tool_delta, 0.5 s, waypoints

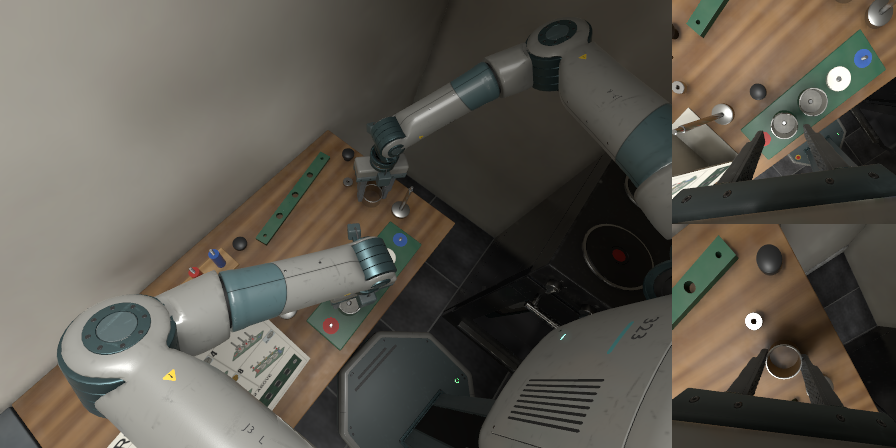R 155 852 484, 0 100 0, 99 0 16, 60. L 83 773 169, 0 100 1, 94 0 33, 72. Base. Camera 876, 5 91 41, 100 -6 0

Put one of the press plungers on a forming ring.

R444500463500500500490 L511469359500499496497 B500500500
